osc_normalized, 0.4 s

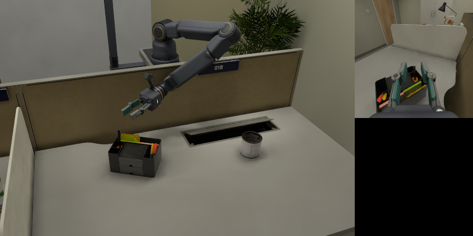R 441 -234 191, 50 -85 -18, -86 -51 0, 34. Camera 1469 -409 812, -80 28 -53, 32 95 1

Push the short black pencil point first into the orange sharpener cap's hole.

done
